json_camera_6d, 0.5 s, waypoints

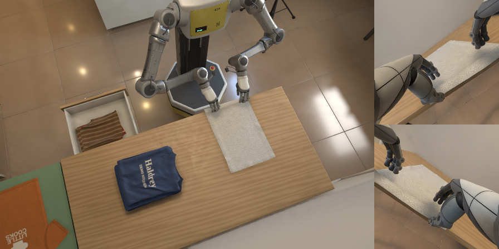R 173 -121 1753, 18 54 82, 40 72 -57, 46, tips 13 19 134, 25 82 135, 6 82 135, -11 83 131. L 339 -176 1773, 2 60 80, -24 -78 58, 47, tips 13 -19 134, 25 -82 136, 6 -82 135, -12 -83 132. Base. Camera 2459, 0 -33 -94
{"right": {"position": [0.173, -0.121, 1.753], "rotation": [0.898, -0.430, 0.088, 0.400, 0.720, -0.567], "gripper": 0.046, "thumb": [0.013, 0.019, 0.134], "index": [0.025, 0.082, 0.135], "middle": [0.006, 0.082, 0.135], "ring": [-0.011, 0.083, 0.131]}, "left": {"position": [0.339, -0.176, 1.773], "rotation": [-0.971, 0.201, -0.132, -0.240, -0.776, 0.584], "gripper": 0.047, "thumb": [0.013, -0.019, 0.134], "index": [0.025, -0.082, 0.136], "middle": [0.006, -0.082, 0.135], "ring": [-0.012, -0.083, 0.132]}, "base": [0.000, 0.000, 0.000]}

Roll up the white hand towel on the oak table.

{"right": {"position": [0.170, -0.118, 1.782], "rotation": [0.894, -0.427, 0.140, 0.329, 0.409, -0.851], "gripper": 0.047, "thumb": [0.014, 0.020, 0.134], "index": [0.025, 0.082, 0.135], "middle": [0.006, 0.081, 0.135], "ring": [-0.011, 0.083, 0.131]}, "left": {"position": [0.337, -0.173, 1.803], "rotation": [-0.975, 0.207, -0.080, -0.171, -0.468, 0.867], "gripper": 0.047, "thumb": [0.014, -0.020, 0.134], "index": [0.025, -0.082, 0.136], "middle": [0.006, -0.083, 0.135], "ring": [-0.012, -0.083, 0.132]}, "base": [0.000, 0.000, 0.000]}
